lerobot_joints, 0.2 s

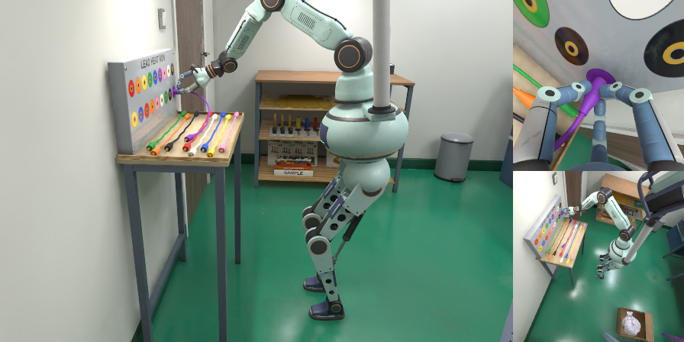R joints 26 46 91 -53 -34 106, 692 -239 947, 87 4 -50, 21 -93 29, 16, tips 0 -20 147, 8 4 142, -16 12 146. Torso joints 284. Base. Camera 273 1530 1245, 4 -93 -36, -100 -4 1
{"j1.pos": 26.4, "j2.pos": 46.0, "j3.pos": 91.0, "j4.pos": -52.9, "j5.pos": -33.7, "j6.pos": 105.8, "grip.pos": 12, "thumb_x.pos": 0.0, "thumb_y.pos": -19.7, "thumb_z.pos": 146.6, "index_x.pos": 8.3, "index_y.pos": 4.2, "index_z.pos": 142.5, "middle_x.pos": -15.9, "middle_y.pos": 11.8, "middle_z.pos": 146.0, "t1.pos": 283.8, "forward.pos": 0.0, "left.pos": 0.0, "turn_left.pos": 0.0}

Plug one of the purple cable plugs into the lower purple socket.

{"j1.pos": 27.9, "j2.pos": 42.2, "j3.pos": 93.6, "j4.pos": -56.3, "j5.pos": -34.0, "j6.pos": 108.6, "grip.pos": 21, "thumb_x.pos": 0.0, "thumb_y.pos": -27.7, "thumb_z.pos": 146.6, "index_x.pos": 19.3, "index_y.pos": 11.2, "index_z.pos": 144.5, "middle_x.pos": -22.9, "middle_y.pos": 14.8, "middle_z.pos": 146.0, "t1.pos": 283.8, "forward.pos": -0.3, "left.pos": 0.0, "turn_left.pos": 0.0}
